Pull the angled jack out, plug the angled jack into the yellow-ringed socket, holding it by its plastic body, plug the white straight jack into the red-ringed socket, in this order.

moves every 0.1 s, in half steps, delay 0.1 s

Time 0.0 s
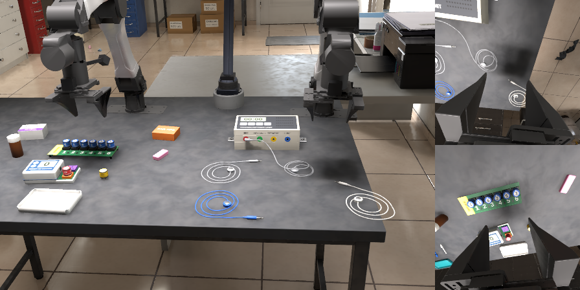C525 R417608533501600500599499484075 L563608509499600500599500484075

hold
R513504494500500496500
R531508486499498491464
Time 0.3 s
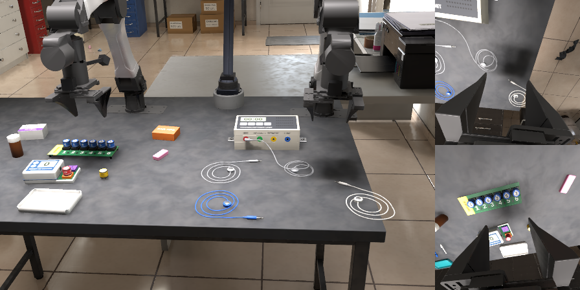C525 R417608533501600500599499484075 L563608509499600500599501484075

R559516473498496482500
R588522463498494473500
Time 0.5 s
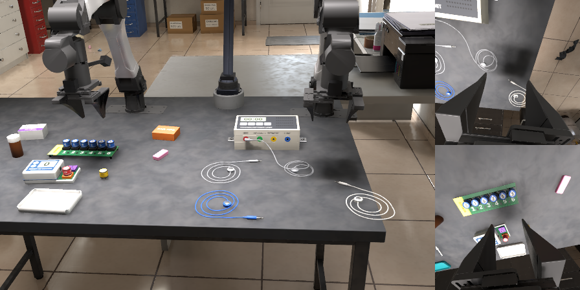C525 R420609532504600500599496485042 L563608509499600500599501484075

R606524459498492466500
R613526459500492465500
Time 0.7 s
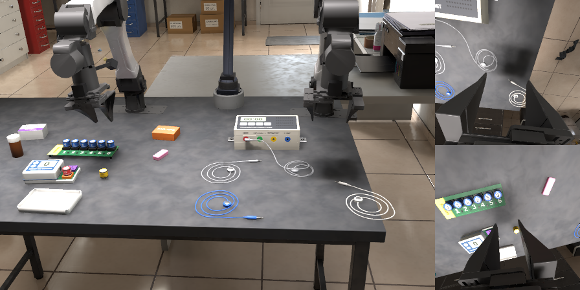C525 R428611528513599500598487487039 L563608509499600500599501484075

R614524463501492464500
R614524468504492465500
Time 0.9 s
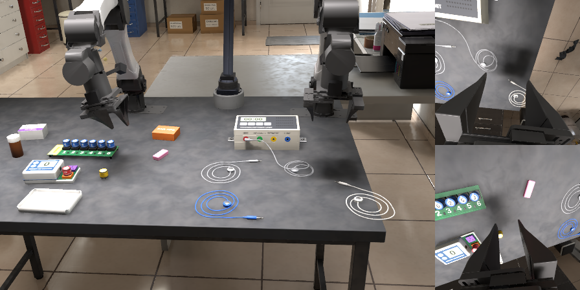C525 R439614524525597500596476490039 L563608509499600500599501484075

R618524475504492465500
R622524482506492464500
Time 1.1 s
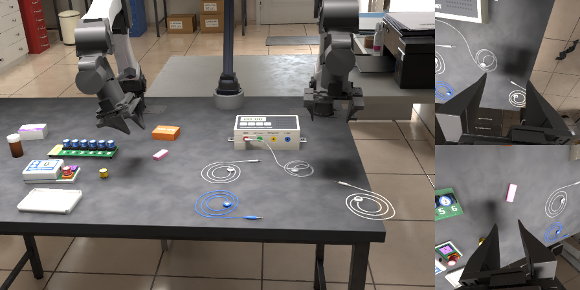C525 R449616522535593502593465493039 L563608509499600500599501484075

R624522488508492463500
R624518492509490464500
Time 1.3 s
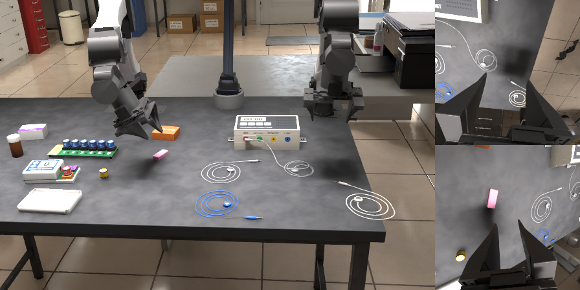C525 R461618520546589505589454494039 L563608509499600500599501484075

R621514499511490465500
R621514506513490464500
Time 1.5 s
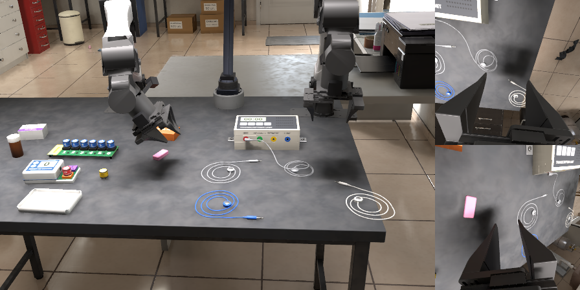C525 R472620520556583509583445496039 L563608509499600500599501484075

R622514515516490462500
R620514520518488463500
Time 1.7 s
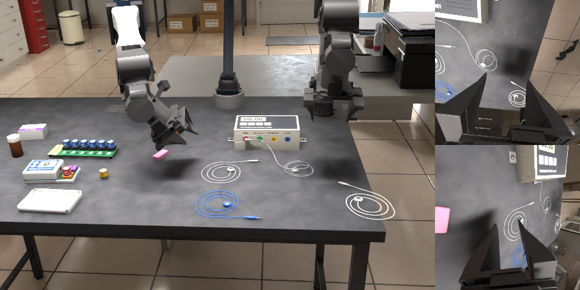C525 R483621520564575515576435496039 L563608509499600500599501484075

R618516524517488466500
R615520523513492476500
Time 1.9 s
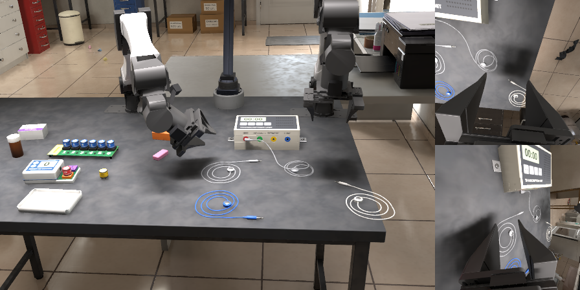C525 R494622522572566522568427495039 L563608509499600500599501484075

R599524519508496483500
R577526511
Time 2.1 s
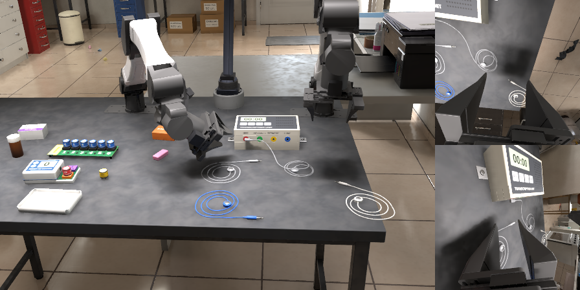C525 R504624525576560526563423494039 L563608509499600500599501484075

R549522507
R525514503
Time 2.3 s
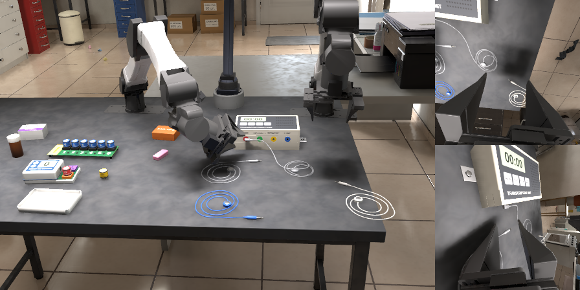C525 R511626525577558527561421494039 L563608509499600500599501484075

R510506501
R505504501
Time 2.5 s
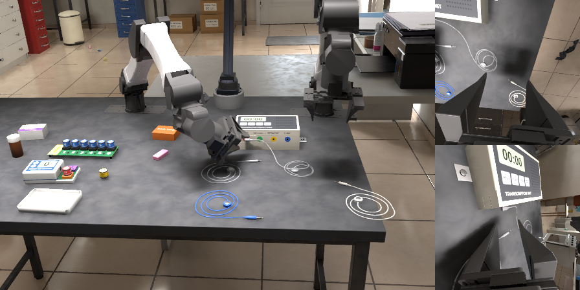C525 R513627526577558527561421494039 L563608509499600500599501484075

hold
R502502499502500499500
hold
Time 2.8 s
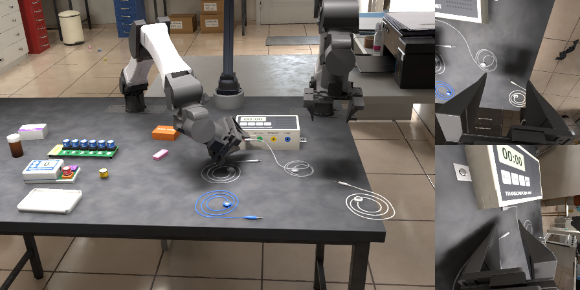C525 R513627526577558527561421494039 L563608509499600500599501484075

hold
R502500503
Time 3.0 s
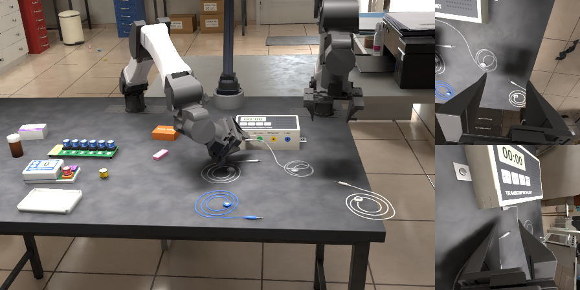C525 R513628526577558527561421494039 L563608509499600500599501484075

R513508513503502501500
R519514524503506501500
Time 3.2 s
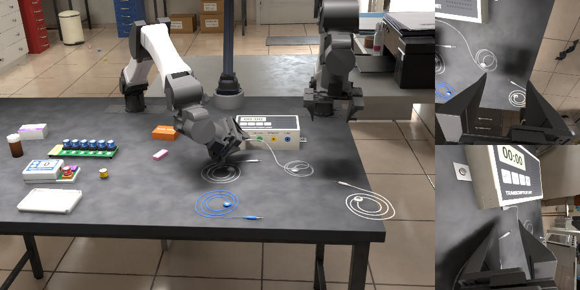C525 R513628526577558527561421494039 L563608509499600500599501484075

R521512527
R514506522
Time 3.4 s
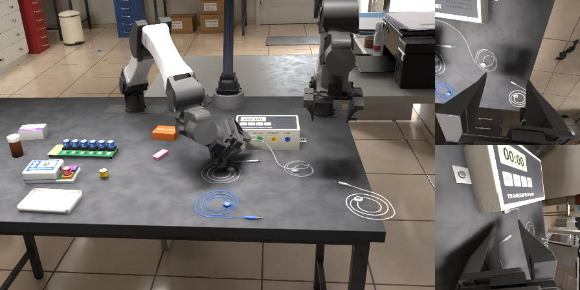C525 R515629528577558527562422492039 L563608509499600500599501484075

R507504519
R502502515500500500461
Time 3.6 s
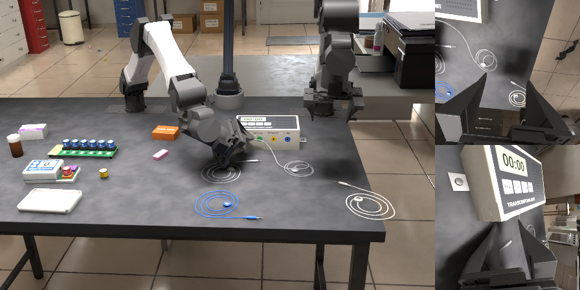C525 R516630530578557526561421491039 L563608509499600500599501484075

R501502509
R499502503
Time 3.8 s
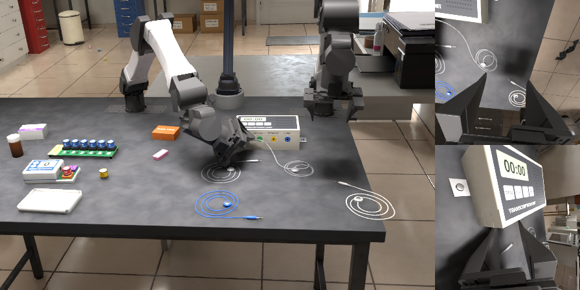C525 R516631532578557526561421491037 L563608509499600500599501484075

hold
hold
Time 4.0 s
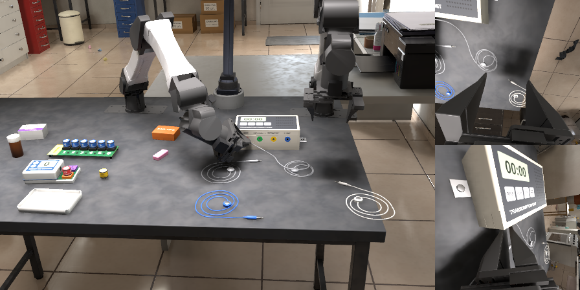C525 R517631532578557526561421491006 L563608509499600500599501484075

hold
R498500489496502500500
R496500479490504499500
R497500469485504498500
R496500458480506498500
R494500448476506498500
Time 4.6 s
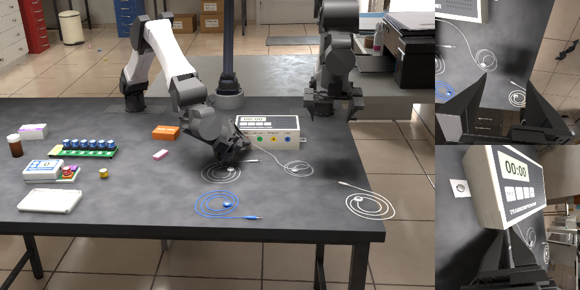C525 R516631531578557525561421491005 L563608509499600500599501484075

R492500441473508498500
R493498439472508496500
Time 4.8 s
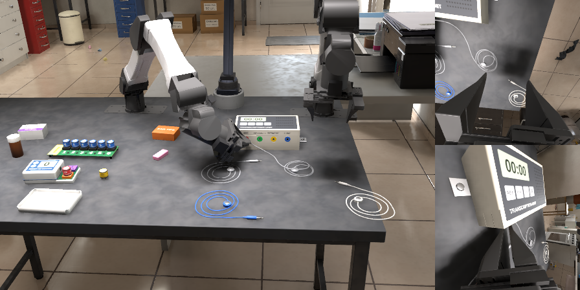C525 R516631530578558524561421492005 L563608509499600500599501484075

R494498452476508498500
R499498475
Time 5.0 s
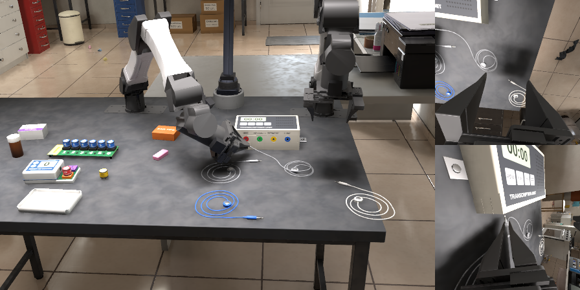C525 R515631524580558517559420497005 L563608509499600500599501484075

hold
hold
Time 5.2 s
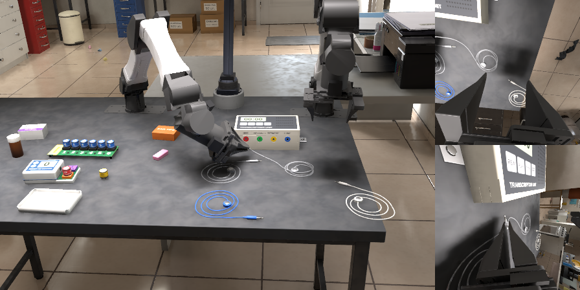C525 R515631522580559513559419500005 L563608509499600500599501484075

R511498495500500500500
R525500499503498498500
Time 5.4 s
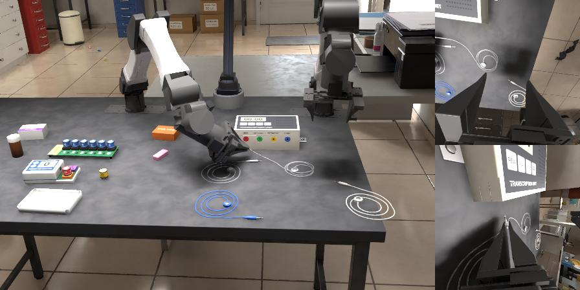C525 R515631522580559513559419500005 L563608509499600500599501484075

R542502500508498498500
R557502505512496497500
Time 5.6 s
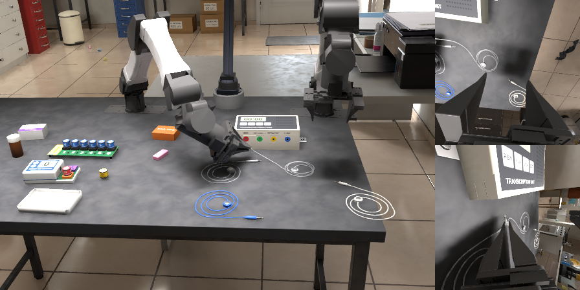C525 R517630521580558513559419500005 L563608509499600500599501484075

R565500507514494496500
R566500509516494495500
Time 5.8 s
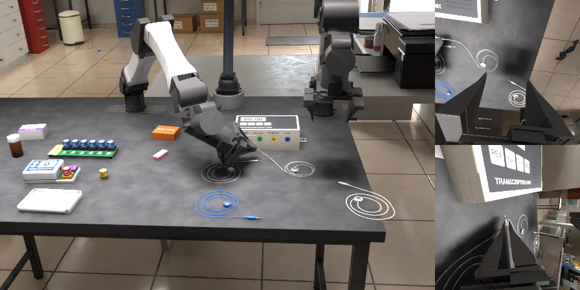C525 R522630522580557516558419499005 L563608509499600500599501484075

R556502508514496496500
R540502508510496496500
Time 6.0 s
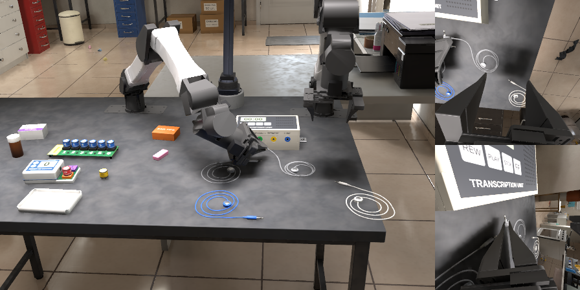C525 R528630522581555520557418496005 L563608509499600500599501484075

R524502509506498499500
R511500510
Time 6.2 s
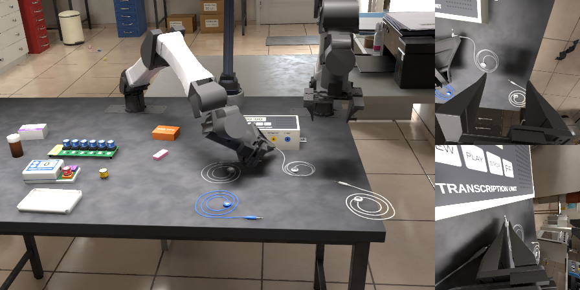C525 R532631522581554522556418494005 L563608509499600500599501484075

hold
hold
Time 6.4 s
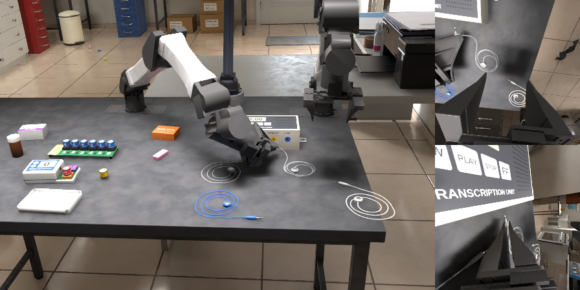C525 R533631523581554523556418494005 L563608509499600500599501484075

hold
R504494507503498498500
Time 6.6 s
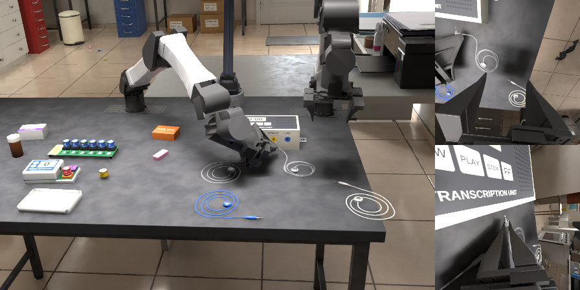C525 R533631524581554524557418493005 L563608509499600500599501484075

R508494514505498497500
R507494515505498497500
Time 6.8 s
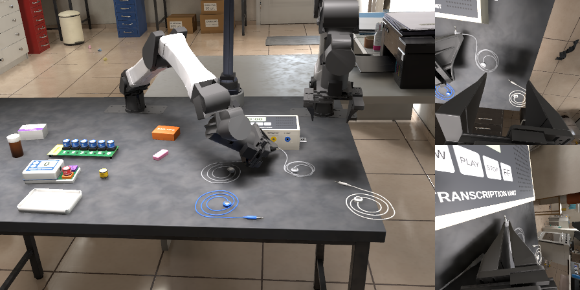C525 R533631524581553524556418493005 L563608509499600500599501484075

R507498515
R503496512
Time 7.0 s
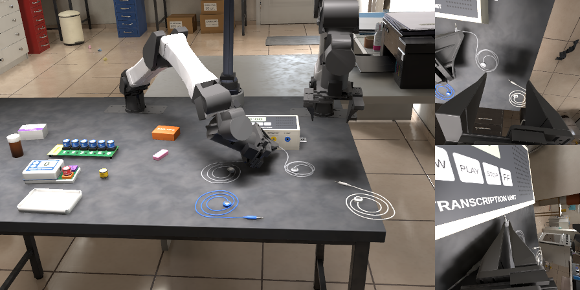C525 R534631526581553526556418492005 L563608509499600500599501484075

R503494512502500499500
R501490509504500500500
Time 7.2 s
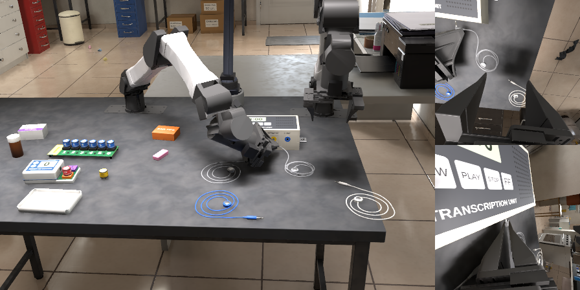C525 R534631527581552526556418492005 L563608509499600500599501484075

R501488506
R504490507
